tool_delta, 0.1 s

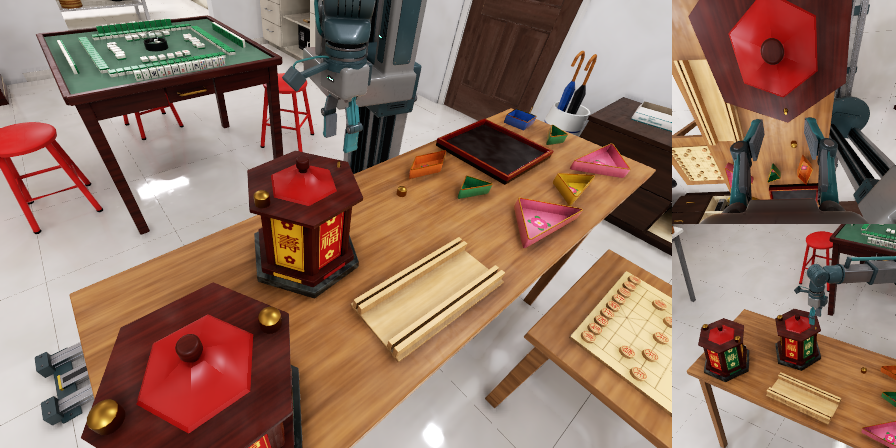R 22 313 562, 0 100 -1, -58 0 82, 52. Base. Camera 577, 3 69 72, 100 -5 0

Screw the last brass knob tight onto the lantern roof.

R421510520500499457500 B500500500
